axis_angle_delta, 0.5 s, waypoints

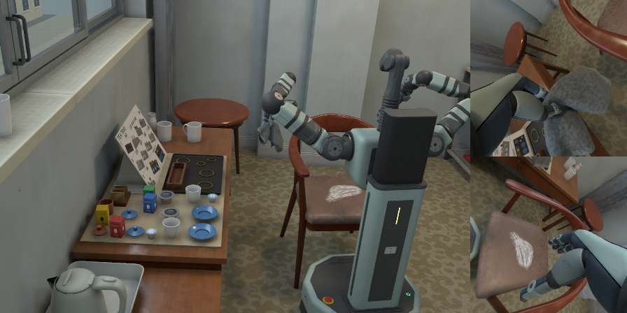R 334 -160 924, -11 -13 -98, 64 75 -18, 81, tips 13 -10 103, 18 89 104, 3 90 105, -11 90 102. L 425 385 870, -21 20 -96, -97 4 22, 0, tips 15 -32 105, 18 -43 106, 3 -41 106, -10 -38 102. Base. Camera -1619 893 1678, 89 -15 -42, -15 -99 4

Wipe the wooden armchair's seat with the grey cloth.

right position: -0.1 0.1 0.0
left position: -0.1 0.1 0.0; rotation: -0.40 -0.80 -0.44 0.1; thumb: 0.5 -4.2 -2.8; index: -0.4 2.6 -1.5; middle: 0.2 1.3 -0.8; ring: 0.0 -0.1 0.0
base: 0.6 -1.8 -9.1
